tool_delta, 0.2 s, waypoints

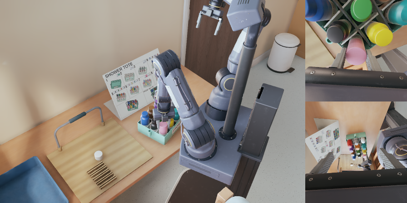R 302 942 1546, -24 92 -30, 77 0 -64, 110. L 53 1292 1133, 0 100 0, 98 0 18, 45. Base. Camera 1412, 0 70 72, 100 0 0

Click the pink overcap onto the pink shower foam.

R500500500 L500500500500500500511 B500500500
